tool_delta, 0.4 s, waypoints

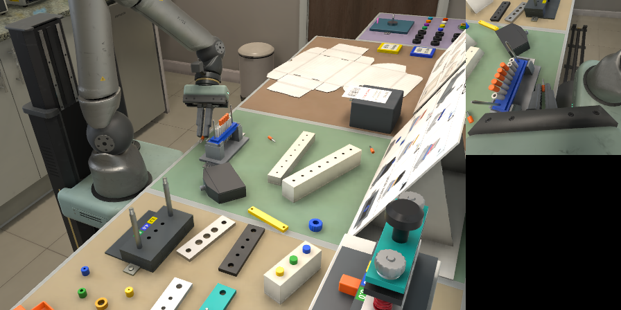R -109 585 1032, -12 73 -68, -98 1 18, 6. Camera 623, -3 54 84, 100 6 0

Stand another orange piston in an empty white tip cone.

R553488464500453511494
